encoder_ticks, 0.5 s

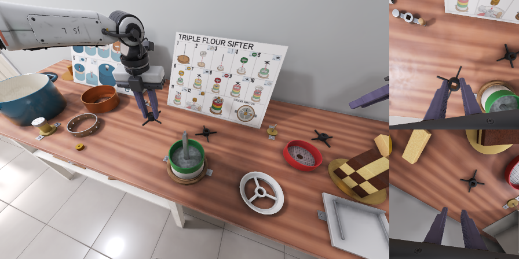R joints 115 64 -121 61 -68 65 -21, 590 -541 955, 40 9 -91, -22 98 1, 32. L joints 110 27 -116 78 -69 78 -138, 544 172 923, 1 0 -100, -4 -100 0, 27. Torso joints 320. Base. Camera 149 3 1287, 67 3 -74, 4 -100 0
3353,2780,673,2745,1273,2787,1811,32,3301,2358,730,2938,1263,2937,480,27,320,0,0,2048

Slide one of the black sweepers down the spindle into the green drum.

3285,2791,677,2586,1294,2680,1849,32,3423,2316,778,3041,1351,3006,710,22,321,0,0,2048
